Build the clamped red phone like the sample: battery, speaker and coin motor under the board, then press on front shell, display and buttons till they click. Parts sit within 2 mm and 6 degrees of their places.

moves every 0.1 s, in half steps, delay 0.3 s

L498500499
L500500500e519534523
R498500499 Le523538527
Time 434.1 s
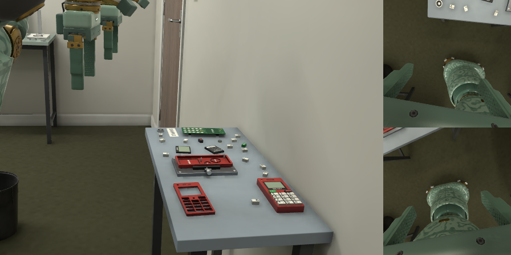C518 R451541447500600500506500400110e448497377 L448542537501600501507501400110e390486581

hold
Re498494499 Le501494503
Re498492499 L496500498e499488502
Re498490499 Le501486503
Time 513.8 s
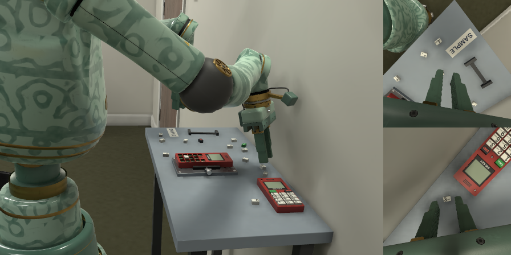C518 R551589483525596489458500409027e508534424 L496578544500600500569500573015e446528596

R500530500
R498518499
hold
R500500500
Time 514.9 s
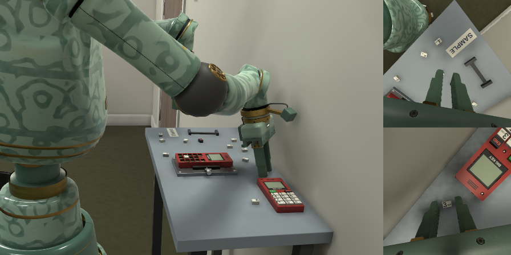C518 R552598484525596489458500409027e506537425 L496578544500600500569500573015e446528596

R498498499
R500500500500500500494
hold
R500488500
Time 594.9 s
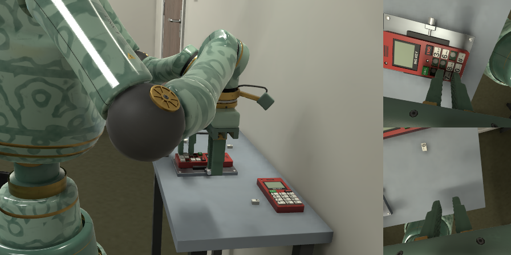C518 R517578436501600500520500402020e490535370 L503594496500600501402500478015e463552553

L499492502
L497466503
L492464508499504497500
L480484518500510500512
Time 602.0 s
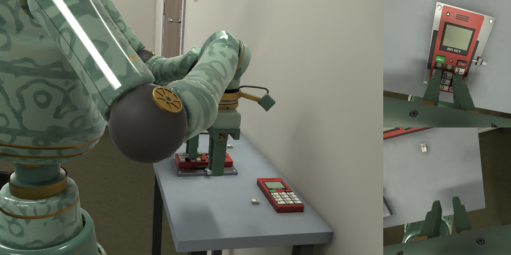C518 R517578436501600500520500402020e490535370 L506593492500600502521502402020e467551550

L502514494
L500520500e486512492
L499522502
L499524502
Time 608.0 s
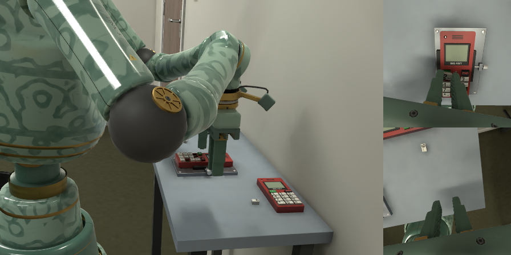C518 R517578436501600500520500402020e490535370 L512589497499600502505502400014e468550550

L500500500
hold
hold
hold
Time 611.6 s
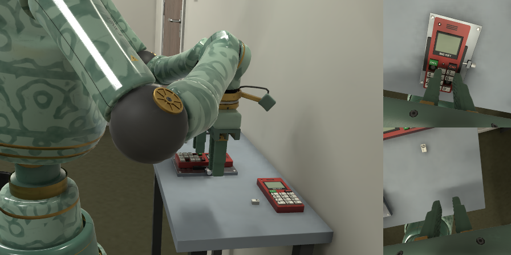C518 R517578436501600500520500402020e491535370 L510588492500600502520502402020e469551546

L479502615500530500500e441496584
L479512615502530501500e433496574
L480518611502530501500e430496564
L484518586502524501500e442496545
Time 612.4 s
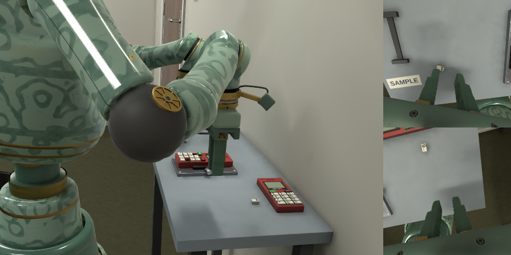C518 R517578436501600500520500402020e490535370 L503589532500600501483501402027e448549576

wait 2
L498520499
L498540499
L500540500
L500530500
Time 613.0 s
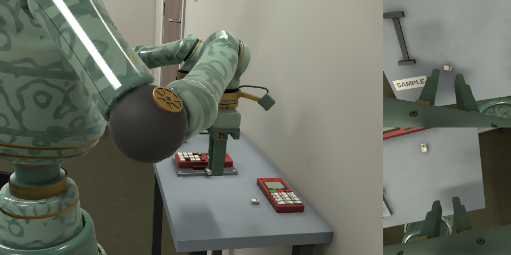C518 R517578436501600500520500402020e491535370 L502590536500600501479501402027e446549578

L500516500
L498506499
hold
hold
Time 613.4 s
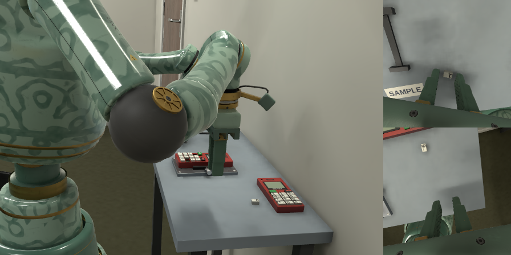C518 R517578436501600500520500402020e491535370 L502597536499600501479501402027e443552575

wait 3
L500500500500500500493
hold
hold
L500498500500500500493
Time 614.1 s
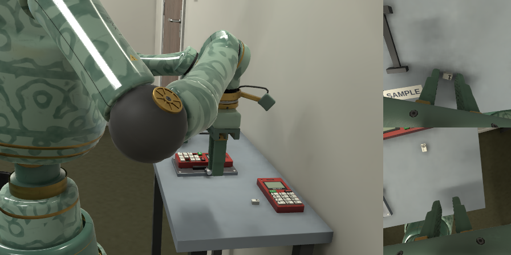C518 R517578436501600500520500402020e491535370 L502599536500600501479501402027e442552575

hold
L498500499500500500494
hold
hold
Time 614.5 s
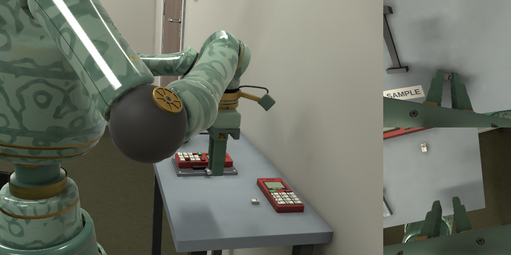C518 R517578436501600500520500402020e491535370 L502599536500600501479501402014e442552575

L500488500
L500470500
L501458498500508500500
L501456492500520500500e521488507
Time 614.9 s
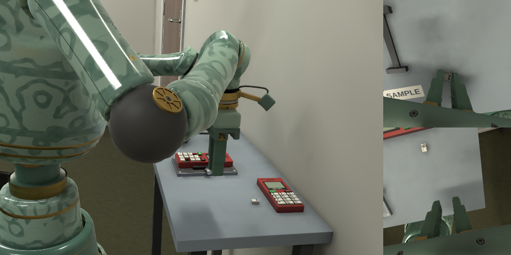C518 R517578436501600500520500402020e491535370 L502599536499600501479501402014e442552575

L503464477500546500500e525494493
L508478460500578500500e530500480
L508488449500598500500e534506471
L509492447500606500500e532508465
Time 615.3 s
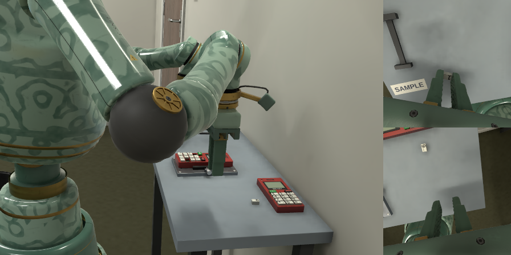C518 R517578436501600500520500402020e491535370 L502591535500600501472501404014e445550577

L509492447500606500500e529508462
L507494447500604500500e527506461
L509496447500604500500e535496473
L508500449500606500500
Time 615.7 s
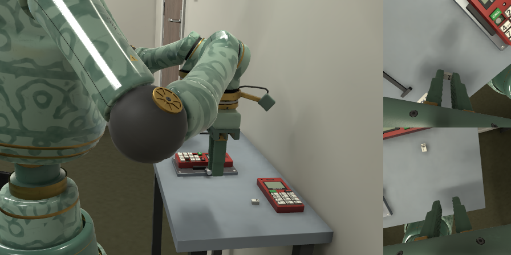C518 R517578436501600500520500402020e491535370 L504588525500600501418500443014e452550571

L508502449500608500500
L509502447498606499500e517512455
L507504447498606499500e512514451
L506506448498606499500e509512452
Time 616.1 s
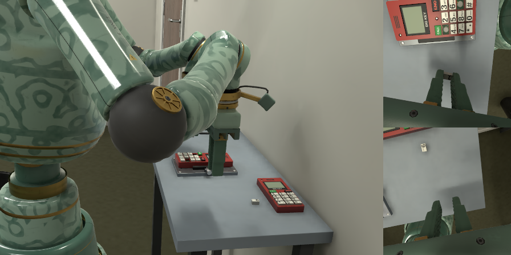C518 R517578436501600500520500402020e490535370 L506587515499600502401499510014e459550564

L508506456501592498500e509508458
L505504467501566498500e506504470
L501502481498540499500
hold
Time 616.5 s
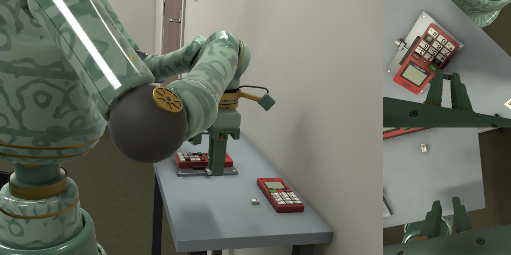C518 R517578436501600500520500402020e491535370 L508589502499600501447498585014e463553553

L501500498500504500500
hold
hold
hold
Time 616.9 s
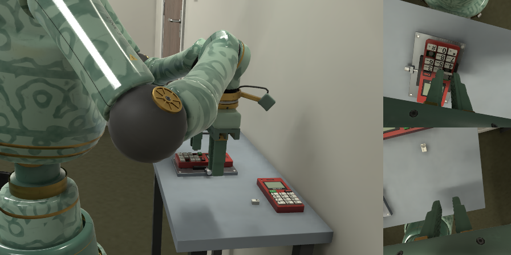C518 R517578436501600500520500402020e490535370 L508590497499600501479499598014e464553549

L497506501
L499514502
L499514502
L500510500
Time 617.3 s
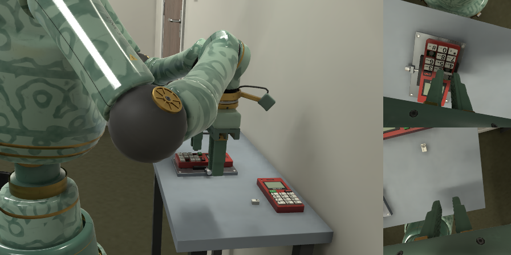C518 R517578436501600500520500402020e490535370 L509590497500600502479498598014e464553549

L498510499
L498508499
L500504500
L500502500
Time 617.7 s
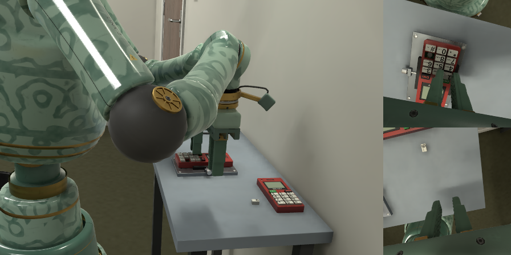C518 R517578436501600500520500402020e490535370 L509593497499600502479498598014e462554549

hold
hold
L500502500500498500510
L500502500500498500506
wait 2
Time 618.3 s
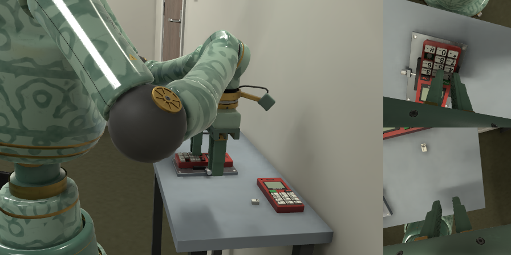C518 R517578436501600500520500402020e490535370 L509594497499600501479498598014e462554548

L497498501
L497490501
L501486492
L505490478
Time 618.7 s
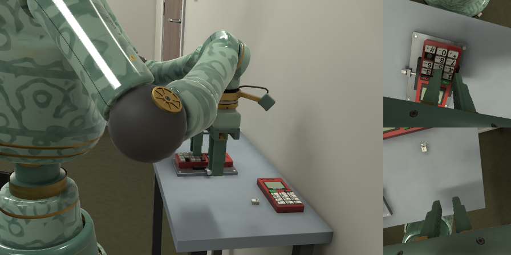C518 R517578436501600500520500402020e490535370 L509594497499600501478499598020e462554548

L503500477e504504476
L503512488
L501520498
L498522499
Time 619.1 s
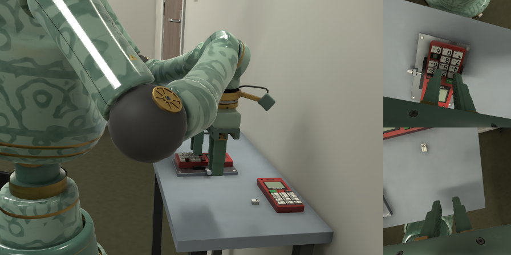C518 R517578436501600500520500402020e490535370 L509592495499600501478498598020e464554547

L497522501
L497524501
hold
hold
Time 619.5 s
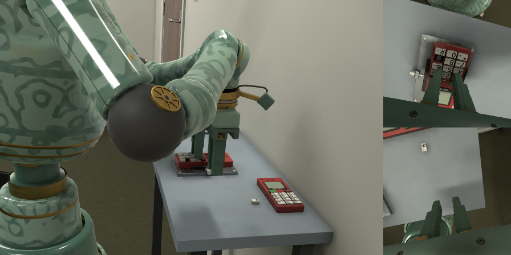C518 R517578436501600500520500402020e490535370 L509594493500600501478499598020e463555545

R521506511500502500503 L497492501
R547514524500504500500 L498460504500500500500e526480521
R579528539502508501500 L498422514e557444556
R597542549502510501500 L489408537e569412589
R582544543500508500500 L477434577e530424610
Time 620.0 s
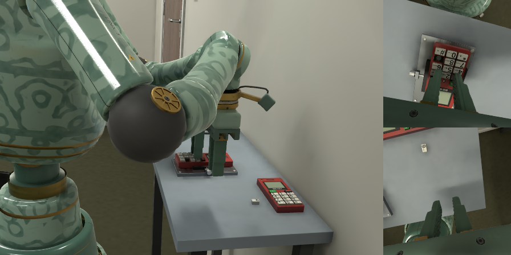C518 R518579437501600500520500402021e491536371 L509593493499600502478498598020e463555545

R557536530 L469466611499500502500
R527518513501502498500 L464486624
R507504503 L463496625499500502500e416488599
L465506626499500502500e401492587
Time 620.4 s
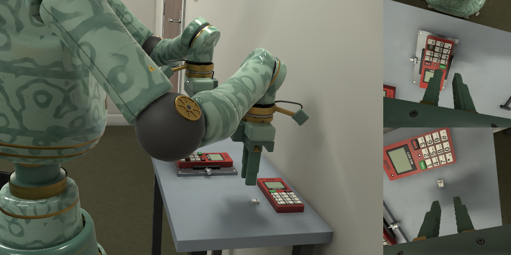C518 R537587446499600500514501401023e497541386 L507577502501600502478499597020e473541562

L467514623e400490575
L473514597
L482510564
L491504531
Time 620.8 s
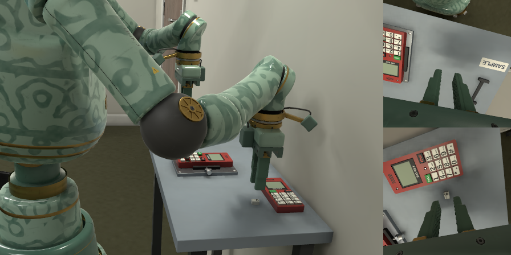C518 R541589448500600501513501401023e497542389 L500576529500600500478500598020e456538584

hold
L499500502500500500500
hold
hold
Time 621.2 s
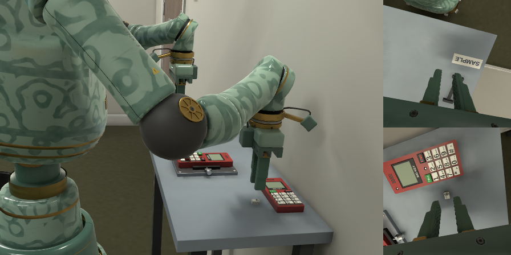C518 R540589448500600501513501401023e497542389 L495578544500600500478500598020e443535592

hold
R500520500
R499540502
R500540500
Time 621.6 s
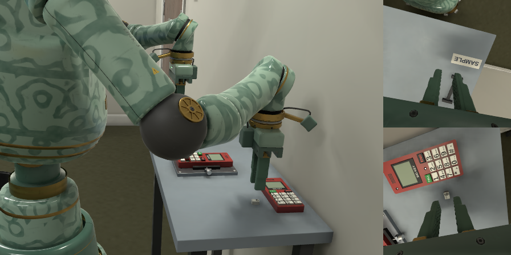C518 R540589448500600501513501401023e497542389 L495578544500600500478500598020e443535592

R500528500
R497516501
R498508499
hold
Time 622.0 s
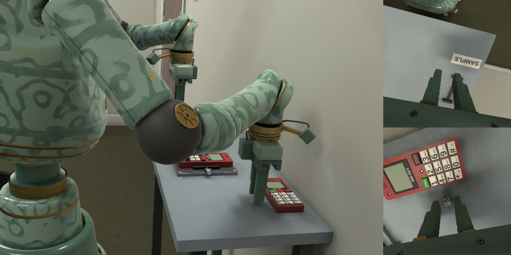C518 R541596448500600501513501401023e496544391 L495578544500600500478500598020e443535592

hold
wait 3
R500498500500500500493
hold
R500500500500500500493
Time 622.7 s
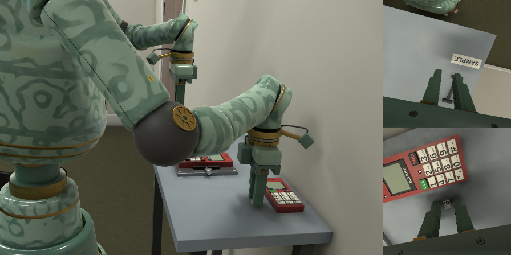C518 R541598448500600501513501401023e495545391 L495578544500600500478500598020e443535592

hold
R498500499500500500497
hold
R500490500500500500497
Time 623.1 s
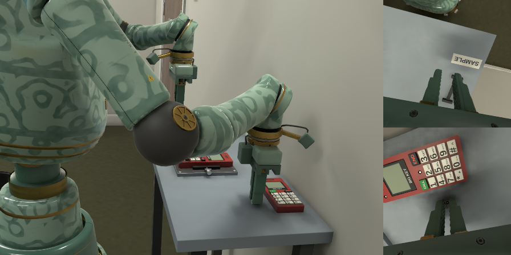C518 R541598448500600501513501401010e495545391 L495578544500600500478500598020e443535592

R500470500500500500497
R496456505500494500500
R486456514500484500497
R470462531500462500500
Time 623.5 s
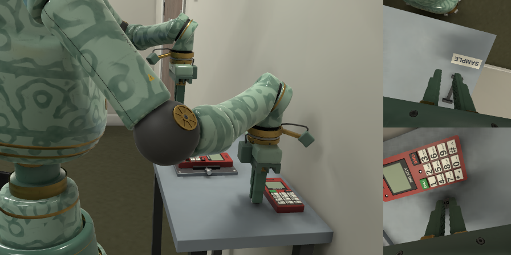C518 R541597448500600501513501401009e495545391 L495578544500600500478500598020e443535592

R447472554500432500500e505504526
R435482568498414499500e502512538
R431490573500410500500e503514545
R429494572499408502500e502516548
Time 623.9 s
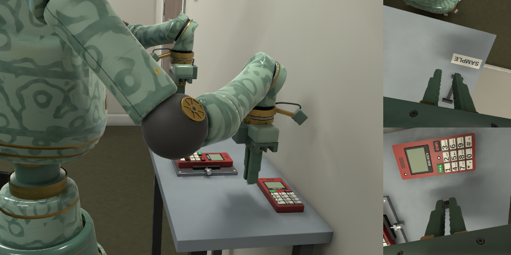C518 R536588453500600501534501406009e498542390 L495578544500600500478500598020e443535592

R430498570500408500500e498516553
R429504572500410500500e492518557
R429510572499410502500e486520561
R440512562499422502500
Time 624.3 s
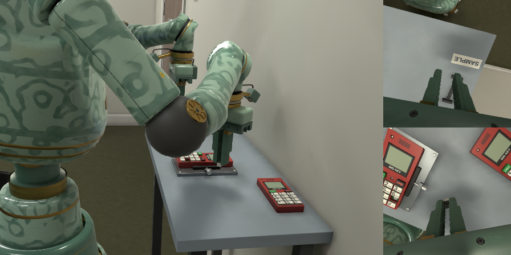C518 R520586468500600500587500450009e498545400 L495578544500600500478500598020e443535592

R456508544502444501500
R472504525502466501500
R488502508500486500500
hold
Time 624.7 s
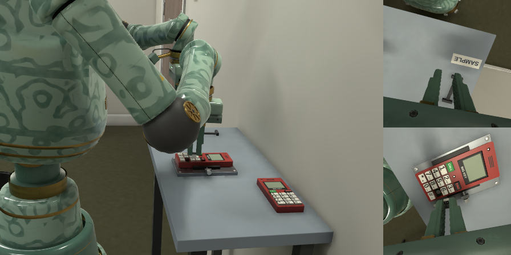C518 R507588483500600499599500510009e496549412 L495578544500600500478500598020e443535592

hold
hold
hold
hold
R499506502
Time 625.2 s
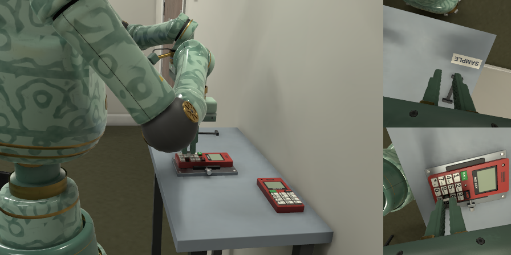C518 R504589485500600500598500520009e495549415 L495578544500600500478500598020e443535592

R499514502
R500514500
R500510500
R498510499
R498508499
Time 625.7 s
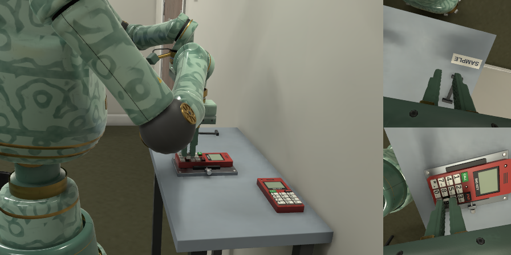C518 R504591485500600500598500520009e494550415 L495578544500600500478500598020e443535592

R500504500
R500502500
hold
hold
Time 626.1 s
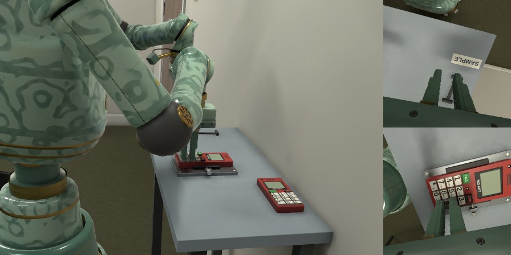C518 R504593485500600500598500520009e493551415 L495578544500600500478500598020e443535592

R500502500500500500506
hold
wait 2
R500496500
R500488500
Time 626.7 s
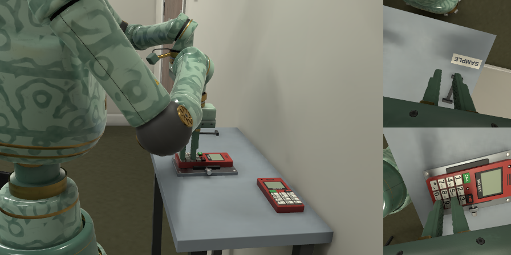C518 R504593485500600500598500520015e493551415 L495578544500600500478500598020e443535592

R506486500e503498503
R518492503
R518502503
R510512502
R502520501
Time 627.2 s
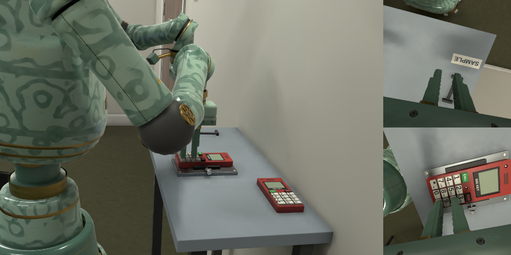C518 R505591485500600500598500520015e493551415 L495578544500600500478500598020e443535592

R498522499
R496524498
hold
hold
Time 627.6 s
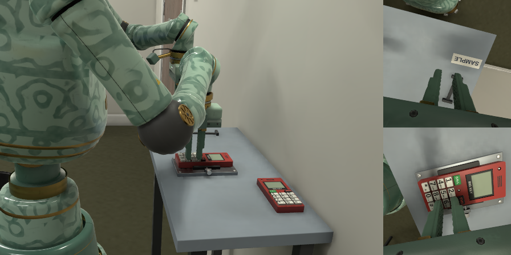C518 R508592486500600500598500520015e493551416 L495578544500600500478500598020e443535592

R498492499500500500500 L502500501500500500540
R501450498 L502500501500500500540
R508366497503500499500 L500498500500500500540
R511314489503500499540 L498498499500500500540
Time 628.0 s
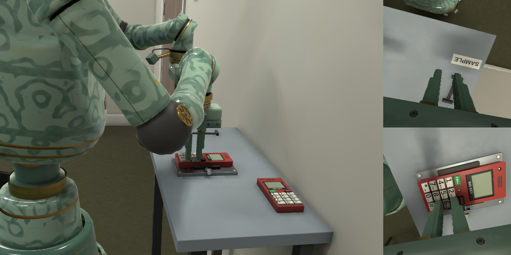C518 R508593486500600500598500520015e493551416 L495578544500600500478500598020e443535592

R520366473500500500540e594376476 L498498499500500500540
R528448458497500503540e542434461 L500498500500500500517
R533490453497498503540
R534502455499498502540
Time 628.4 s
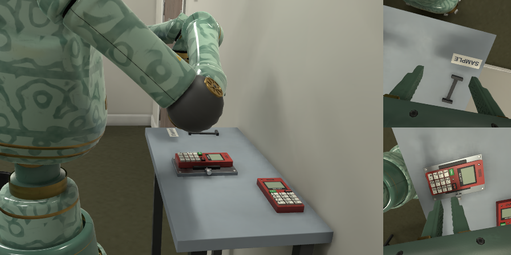C518 R509568485501600502598498520026e508536415 L495578544500600500478500598092e443535592

R525506465500500500515 L498500499
R516508476
R507504488
hold
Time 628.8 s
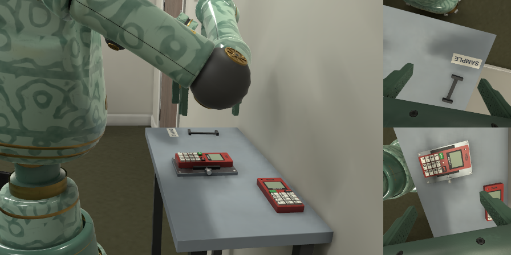C518 R516562475500600501598500521106e513528406 L495578544500600500478500598109e443535592

hold
hold
hold
hold
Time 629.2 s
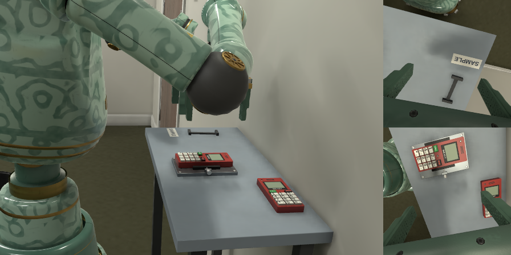C518 R518563472500600500598500521110e512529403 L495578544500600500478500598109e443535592

hold
hold
hold
hold
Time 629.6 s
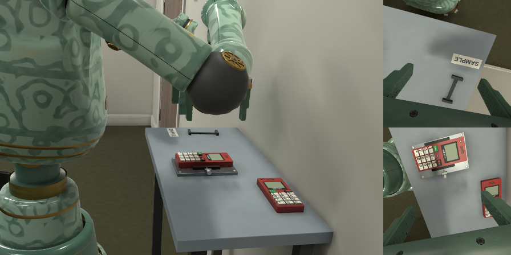C518 R518563472500600500598500521110e512529403 L495578544500600500478500598109e443535592

hold
hold
hold
hold
